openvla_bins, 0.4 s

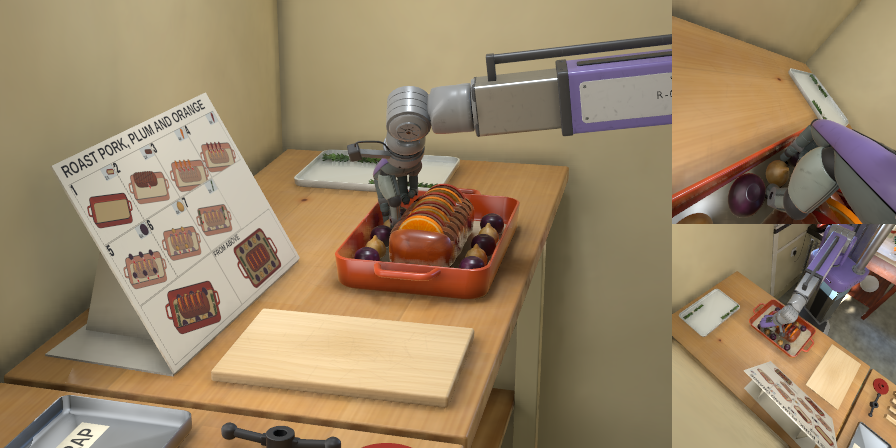R 91 -4 1857, 8 95 29, -19 -27 94, 17, tips 15 22 122, 15 73 123, 7 36 86, -9 31 78, -18 32 70. Base. Camera 648, -2 -94 -33

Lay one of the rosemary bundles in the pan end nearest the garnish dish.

127 87 113 128 128 128 48 128 128 128 128 128 128 128 128 128 128 128 128 128 128 128 128 128 128
